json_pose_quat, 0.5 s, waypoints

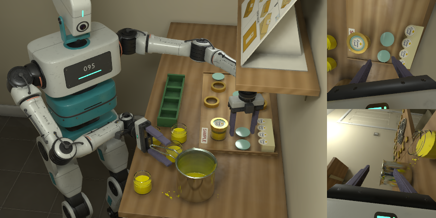R 528 82 139, 100 3 6, 6 1 -100, 90. L 571 430 88, 1 -3 -100, 45 89 -2, 75. Base. Camera 1497 -655 1290, -63 47 -61, 61 80 -1
{"right": {"position": [0.528, 0.082, 0.139], "rotation": [0.526, -0.489, 0.480, -0.504], "gripper": 0.090}, "left": {"position": [0.571, 0.430, 0.088], "rotation": [0.007, 0.229, 0.973, -0.014], "gripper": 0.075}, "base": [0.000, 0.000, 0.000]}

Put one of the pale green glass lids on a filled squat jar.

{"left": {"position": [0.578, 0.436, 0.078], "rotation": [-0.001, 0.217, 0.976, 0.002]}}
